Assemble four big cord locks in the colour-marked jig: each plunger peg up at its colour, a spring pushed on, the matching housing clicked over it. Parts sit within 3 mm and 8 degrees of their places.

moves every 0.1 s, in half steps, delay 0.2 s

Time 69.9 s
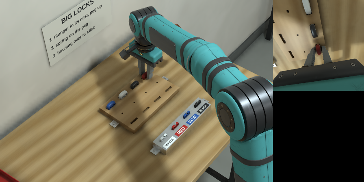C546 R498778535500600500424500565024

hold
hold
R501492497
R501484497
R501472497
R502458499
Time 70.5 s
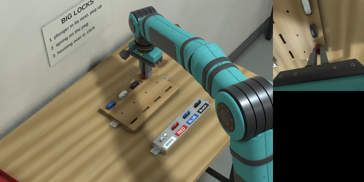C546 R498777535500600500424500565012

R505448490
R509438473
R522444443
R533456411
R545474385
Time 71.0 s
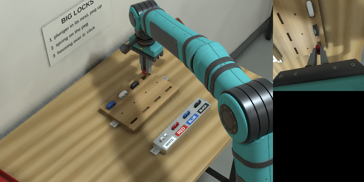C546 R499768532500600500424500565012

R550486371
R552492364
R551496362
R553498361
R553498361
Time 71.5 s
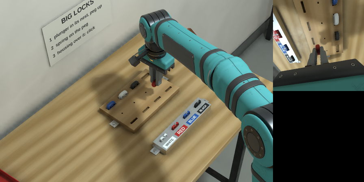C546 R508765508500600500424500565012

R552500364
R549502369
R542508389
R531516418
R520516450
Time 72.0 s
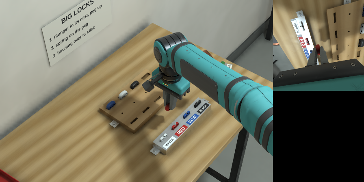C546 R518766483500600500424500565012

R512512474
hold
R502500495
hold
hold
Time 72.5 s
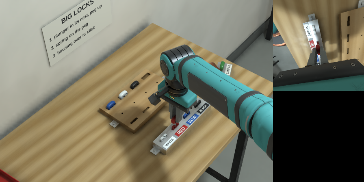C546 R521768477500600500424500565012

R499504498
R499512498
R501518497
R502520499
R501522497
R501522497
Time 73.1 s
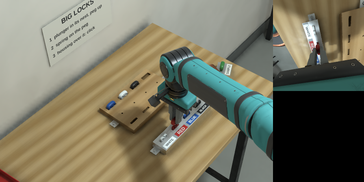C546 R520771477500600500424500565012

R501520497
R500514500
R500508500
hold
hold
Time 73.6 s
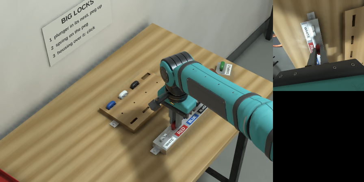C546 R520775477500600500424500565012

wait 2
R501506497
R501514497
R501520497
R501524497
R501526497
R502524499
